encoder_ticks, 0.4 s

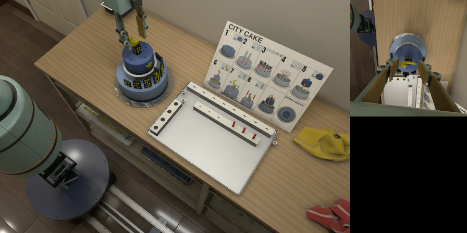R joints 27 22 129 0 28 -111, 522 -254 286, 1 0 -100, 99 -12 1, 64. Torso joints 219. Base. Camera 18 -824 1044, 37 30 -88, 58 -81 -3
2360,2295,3520,2052,2371,785,64,219,0,0,2048

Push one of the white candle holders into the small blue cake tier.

2387,2260,3458,2053,2470,831,64,220,0,0,2048
